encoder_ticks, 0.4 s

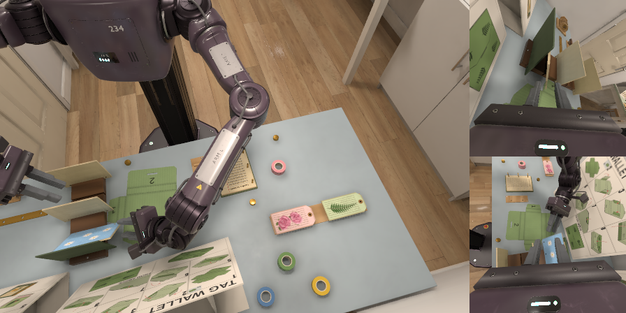R joints 107 47 -90 97 -64 31 -131, 534 -71 252, 8 62 -78, 96 16 22, 28. L joints 78 32 -89 64 -53 48 -103, 574 29 78, -16 -86 -49, -77 -21 61, 28. Torso joints 673. Base. Camera 768 359 849, -47 -4 -88, -1 100 -4
3263,2580,1027,3147,1321,2398,563,28,2932,2414,1041,2781,1449,2594,871,28,673,0,0,2048

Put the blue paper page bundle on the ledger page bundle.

3263,2580,1027,3147,1321,2398,563,28,2920,2401,1042,2776,1460,2584,874,28,673,0,0,2048
